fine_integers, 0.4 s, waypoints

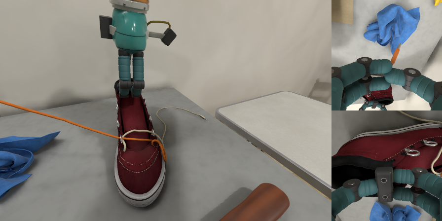R 503 0 938, 13 15 -98, -98 -11 -14, 12, tips 0 -16 130, 12 13 131, -12 13 130. L 388 303 1072, 29 -15 -95, 90 37 21, 0, tips 0 6 130, 12 -2 130, -12 -2 130. Base. Head -12 30. Camera 197 -19 1060, 85 -18 -50, -21 -98 0
50295,14,93827,-22015,19584,72,1239,0,-1648,12952,1152,1313,13077,-1152,1289,12988,38812,30329,107200,15930,23150,541,0,0,623,12953,1151,-231,12999,-1151,-249,13044,0,0,0,-2091,5262

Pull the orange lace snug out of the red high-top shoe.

50176,-66,93327,-22033,19594,59,0,0,23,12092,1152,-333,11938,-1152,-554,11572,38609,33766,109299,15934,23147,558,1,0,-169,12451,1152,222,12723,-1151,352,12666,-3,-2,-2,-2090,5264
